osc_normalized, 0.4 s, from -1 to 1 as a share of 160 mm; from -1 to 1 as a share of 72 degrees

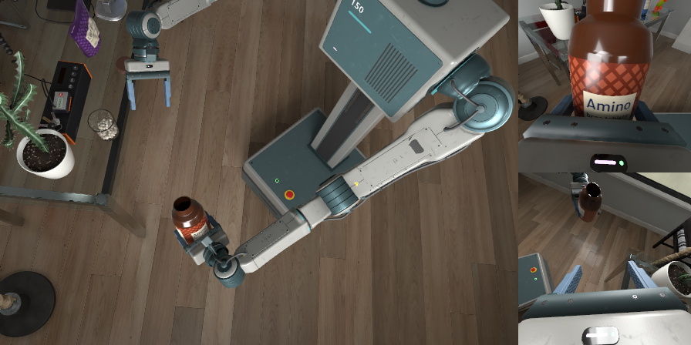R 557 -349 993, 45 59 -67, 89 -37 27, 86. L 666 -27 836, -3 -86 -50, -100 6 -4, 91. Camera 742 177 1987, -28 -17 -94, -76 64 11

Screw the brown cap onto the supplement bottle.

[-0.163, -0.522, -0.253, -0.180, 0.033, 0.060, -0.56, -0.053, 0.079, -0.461, 0.130, -0.024, 0.014, -0.47]
